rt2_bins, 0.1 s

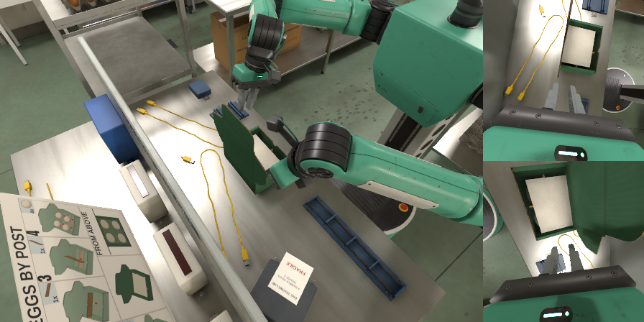R 673 -157 183, 30 3 -95, 95 5 30, 22. L 724 96 193, 2 -44 -90, -100 -7 1, 21. Base. Camera 967 360 726, -28 -52 -81, -87 49 -2

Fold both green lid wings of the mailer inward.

0 142 123 131 127 140 128 205 128 128 128 128 128 128 206 128 128 128
